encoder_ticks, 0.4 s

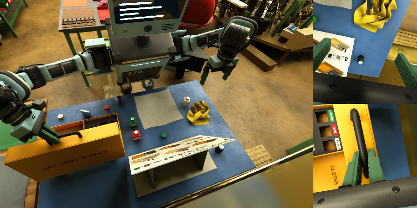R joints 135 66 -73 78 -70 97 -75, 546 -432 289, 30 42 -86, 95 -1 33, 12. L joints 162 41 -100 90 123 -108 51, 470 240 339, 0 0 -100, 0 100 0, 110. Torso joints 376. Base. Camera 864 -199 812, -56 24 -80, 32 95 6
3581,2804,1215,2933,1252,3153,1198,12,3893,2516,908,3073,3444,818,2632,110,376,0,0,2048

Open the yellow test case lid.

3575,2696,1206,2764,1218,3171,1136,9,3893,2516,908,3073,3444,818,2633,110,376,0,0,2048
